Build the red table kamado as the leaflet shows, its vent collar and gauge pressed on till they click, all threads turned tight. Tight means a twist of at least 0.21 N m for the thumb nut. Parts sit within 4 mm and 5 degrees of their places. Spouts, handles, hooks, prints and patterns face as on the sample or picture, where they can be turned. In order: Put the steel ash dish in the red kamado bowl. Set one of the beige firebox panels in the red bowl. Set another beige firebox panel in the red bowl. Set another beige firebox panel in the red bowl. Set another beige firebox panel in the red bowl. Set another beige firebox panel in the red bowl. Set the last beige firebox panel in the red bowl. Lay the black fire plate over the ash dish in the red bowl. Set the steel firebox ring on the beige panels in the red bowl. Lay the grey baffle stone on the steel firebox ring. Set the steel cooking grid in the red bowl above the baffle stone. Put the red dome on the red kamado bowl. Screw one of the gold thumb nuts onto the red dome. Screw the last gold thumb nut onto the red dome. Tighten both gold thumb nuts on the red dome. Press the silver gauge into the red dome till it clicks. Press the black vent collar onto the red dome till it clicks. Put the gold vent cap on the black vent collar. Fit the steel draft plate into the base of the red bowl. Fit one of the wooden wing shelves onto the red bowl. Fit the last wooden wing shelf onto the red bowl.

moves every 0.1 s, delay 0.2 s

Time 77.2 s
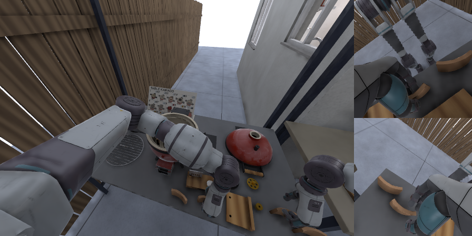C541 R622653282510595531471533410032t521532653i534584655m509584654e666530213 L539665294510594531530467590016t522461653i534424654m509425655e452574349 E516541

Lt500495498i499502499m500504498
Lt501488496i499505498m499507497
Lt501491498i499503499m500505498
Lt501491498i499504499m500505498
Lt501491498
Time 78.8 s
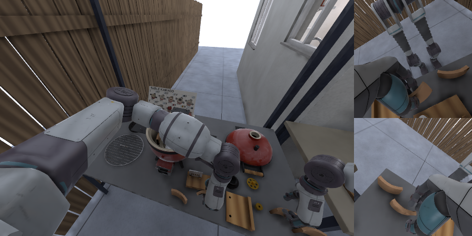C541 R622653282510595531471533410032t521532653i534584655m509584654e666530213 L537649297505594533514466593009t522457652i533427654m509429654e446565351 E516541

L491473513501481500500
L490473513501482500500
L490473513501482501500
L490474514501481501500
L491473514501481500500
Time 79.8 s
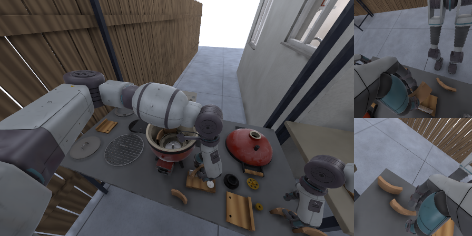C541 R622653282510595531471533410032t521532653i534584655m509584654e666530213 L525620312480593530450464579009t522457652i533427654m509429655e421548351 E516541

L490475515501481501500
L490476515501481500500
L490478516501481500500e481484494
L489479516500481501500e482484494
L488481517500482501500e482487493
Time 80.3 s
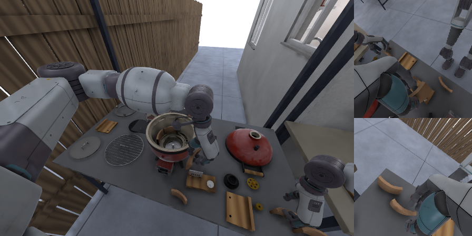C541 R622653282510595531471533410032t521532653i534584655m509584654e666530213 L519606319470593523426462556009t522457652i533427654m509429655e410541349 E516541

L488484518501482501500e482489492
L487486518501481501500
L486488519500481501500
L486492519500481501500
L486493520501481501500
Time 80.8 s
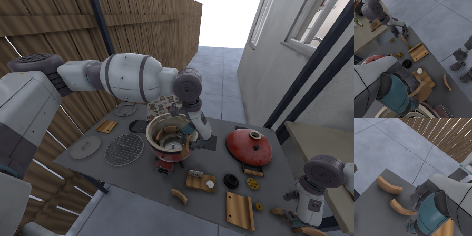C541 R622653282510595531471533410032t521532653i534584655m509584654e666530213 L513597329462592511412461526009t522457652i533427654m509429655e400534345 E516541

L485496521501482501500
L483498522500482501500e484497491
L482502523500481501500e482497490
L482505523500481501500e485500491
L482507524500482501500e485502491
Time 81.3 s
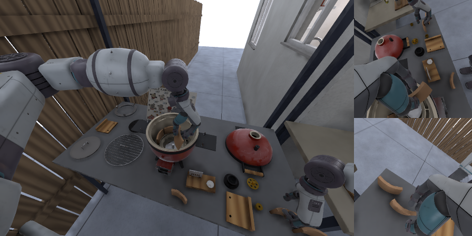C541 R622653282510595531471533410032t521532653i534584655m509584654e666530213 L504595340460591496409459494009t522457652i533427654m509429655e390532340 E516541

L481510524500482501500e485504491
L481509525501481501500e484503490
L480512524500481501500e486504491
L479514524500482501500
L479521521500482501500
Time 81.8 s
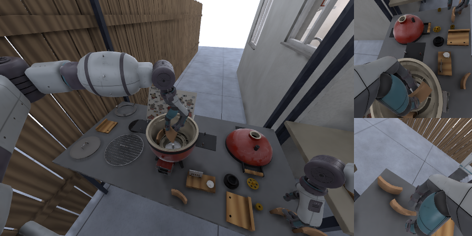C541 R622653282510595531471533410032t521532653i534584655m509584654e666530213 L494600352462591481417458463009t522457652i533427654m509429655e381534335 E516541

L481531514501486501500
L483542506500491501500
L488544499500496500500e492515494
L492540496e496512496
L495535495501500500500t500486496i500508498m499510495e499512498
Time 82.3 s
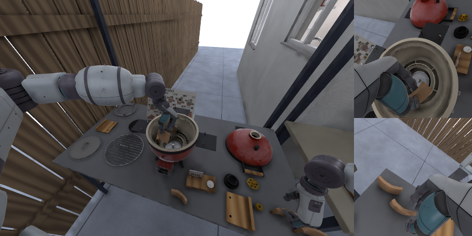C541 R622653282510595531471533410032t521532653i534584655m509584654e666530212 L484616360467590471430456443009t522457652i533427654m509429655e374540331 E516541

L497533496e500513499
L498527497e500511499
L498519498e500507499
L499510499
hold
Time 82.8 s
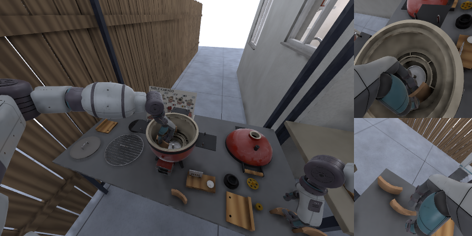C541 R622653282510595531471533410032t521532653i534584655m509584654e666530213 L482634358467590472430456443009t522457653i534428655m509429655e373546330 E516541

hold
hold
L500500500501500499500
L500501500501500497500
L500502499501500495500
L500503499501500495500
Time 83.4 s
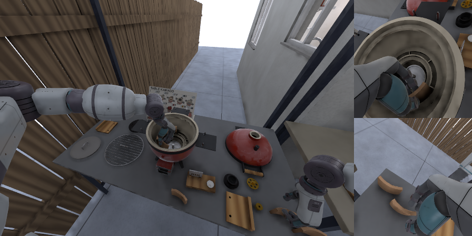C541 R622654282510595531471533410032t521532653i534584655m509584654e666530213 L482636358468590472430457443009t522457653i534428655m509429655e373547329 E516541

L500504500501500497500
L500504500
R500500500 L500505500
L500505500
L499505500
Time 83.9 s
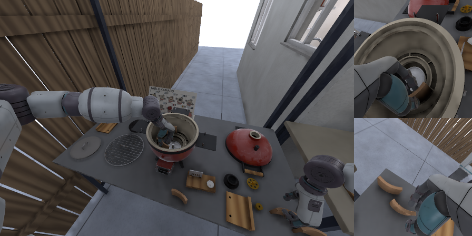C541 R622653282510595531471533410032t521532653i534584655m509584654e666530213 L482638358473593474428463442009t522457653i534428655m509429655e370549327 E516541

L499504499
L498504498499500501500
L498503498499500502500
L498503498498500502500
L498503498498500502500
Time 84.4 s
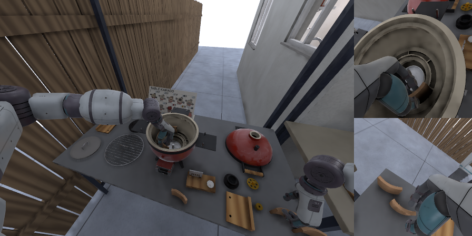C541 R622653282510595531471533410032t521532653i534584655m509584654e666530213 L482640358473592473428462442009t522457653i534428655m509429655e371550327 E516541

L499502498498500502500
L499501499
hold
hold
hold
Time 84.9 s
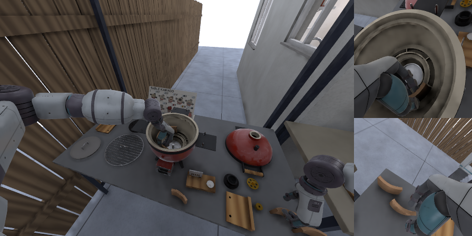C541 R622654282510595531471533410032t521532653i534584655m509584654e666530213 L481641357470591471429458443009t522458653i534428654m509429654e372550328 E516541

Re501507495
Re501513493
Re502513490
Re501513491
Re501514491 Lt501484495i498506498
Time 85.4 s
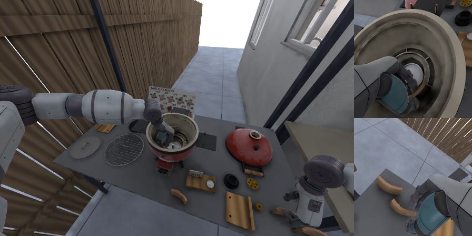C541 R622653282510595531471532410032t521532653i534584655m509584654e666533211 L481641357470591471429458443009t522458653i534428654m509429654e372550328 E516541

Re501511492
Re501511492
Re500510494
hold
hold
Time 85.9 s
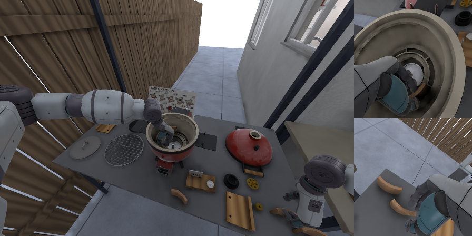C541 R622653282510595531471533410032t521532653i534584655m509584654e666539207 L481641357470591471429458443009t521458653i533428654m509429654e371550328 E516541

hold
Lt502484495m499508497
Re500494503
Re500488506
Re499485510
Re499486509
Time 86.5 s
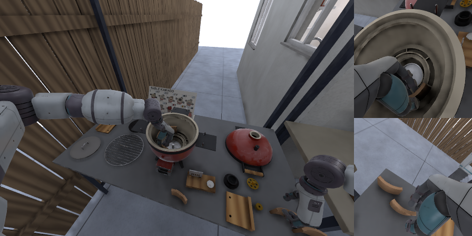C541 R622653282510595531471533410032t521532653i534584655m509584654e666540207 L481641357470591471429458443009t522458653i533428654m509429654e371550328 E516541

Re499485509
Re498483512
Re498483511
Re497482513
Re496479516
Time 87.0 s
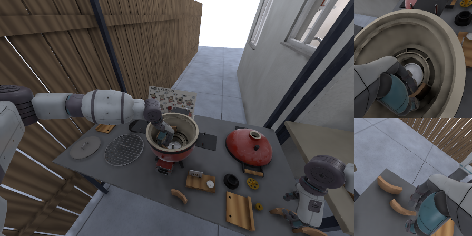C541 R622653282510595531471533410032t521532653i534584655m509584654e666532212 L481641357470591471429458443009t522458653i533428654m509429654e371550328 E516541

Re495478518
Re495479516
Re495482515
hold
hold
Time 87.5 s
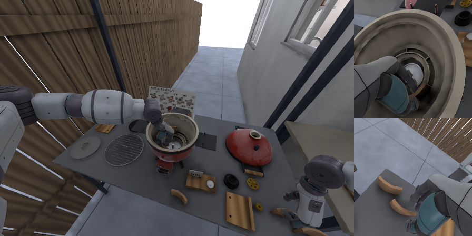C541 R622653282510594531471533410032t521532653i534584655m509584654e664521219 L481641357470591471429458443009t522458653i533428654m509429654e371550328 E516541

hold
L500500500500500500500
hold
hold
hold
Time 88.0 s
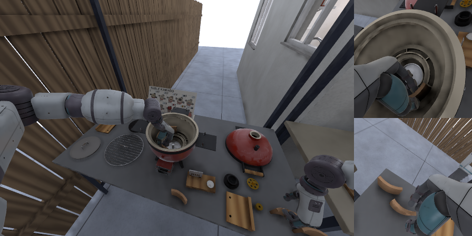C541 R622653282510595531471533410032t521532653i534584655m509584654e663518221 L481641357470591471429458443009t522458653i533428654m509429654e371550328 E516541

L500500500
hold
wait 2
R503505498 Lt501488496i500505498m499506497
R507510495 L499501499t500496499i500502499m500502499
R510515494 Lt500501500i499500500m500499500
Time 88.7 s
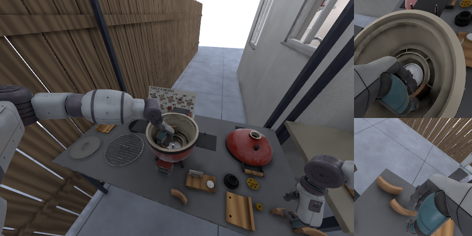C541 R622653282510595531471533410032t521532653i534584655m509584654e663518221 L481641357470591471429458443009t522458653i533428654m509429654e371550328 E516541

R510517495 Li499499500
R506518496 Li500499500m500499500
R502516499 Lt500500499i500498500m500499500
R500510500 Lt500502500i500496500m500497500
Lt500505500i500494500m500492500
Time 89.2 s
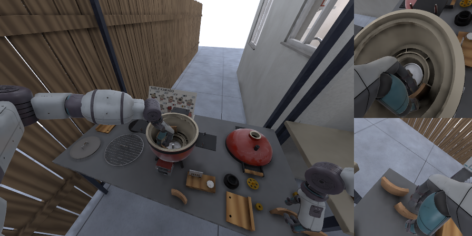C541 R626661279510595531471532410032t521532653i534584655m509584654e664522222 L481641357470591471429458443013t521461653i533427654m509428654e371550328 E516541

Lt500504500m500493500
Lt500502500i501498500m500496500
hold
R500501500 L500497500
R500506500 L500490500
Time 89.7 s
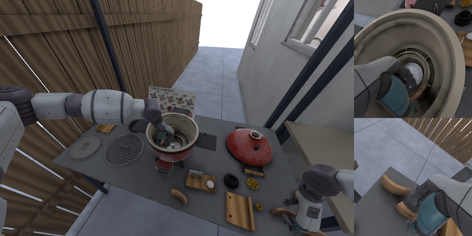C541 R626663279510595531471533410032t521532653i534584655m509584654e664522223 L481641357470591471429458443024t521465653i533421654m509420654e371550328 E516541

R500509500t500503500i500496500m500498500 L502481502
R500507500t500506500i500494500m500495500 L506471504
Ri500493500 L510466504500503501500t500503500i500497500m500497500
Rt500504500i500493499m500495500 L512467497500510500500t500504500i500495500m500496500e508486507
Rt500504500i500493499m500495500 L512472489500516500500t500503500m500496500
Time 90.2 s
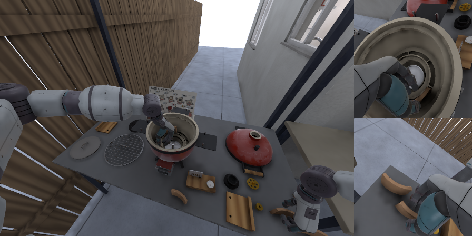C541 R626666279510595531471532410026t521535653i534581655m509582654e663523225 L482633357470591471429458443024t521465653i534421654m509420654e371548328 E516541

Rt500504500i500494500m500495500 L510477484501518500500
Rt500504500m500495500 L509482482500519500500
Rt500501500i499500500m500499500 L508483482500519499500
Rt501508498i499498499m500498499 L508484482500518499500
Rt501514495i498494497m500495497 L508484482499518500500e506492505
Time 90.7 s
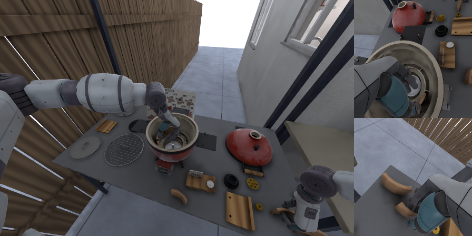C541 R626666279510595531471532410014t521539654i534572655m509574655e663523225 L487619352463591481416459464032t521468653i534416654m509416654e374543331 E516541

Rt502517494i499492497m500493496 L508484482499519500500e508491506
Rt501515495 L508484482500519499500
Rt501515496i499491497m499492497 L508486482500518499500
L507489483500518500500
L507492483499518500500
